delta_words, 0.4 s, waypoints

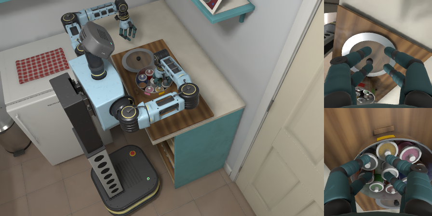R -42 1224 1066, -2 99 11, -97 0 -22, 25, tips 19 -21 131, 19 21 130, -19 19 130, -19 -19 130. L -253 1186 1422, 9 99 -7, 65 0 76, 21, tips 18 18 131, 19 -19 131, -19 -18 131, -19 18 131. Base. Camera 1337, -3 81 58, 100 4 0

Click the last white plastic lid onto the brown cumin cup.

R right 168 down 3 near 5 cw 15 open 1t500499500i500501500m500501501r500499501 L right 1 tipaway 0 open 1t500500500i500500500m500500500r500500500 B500500500
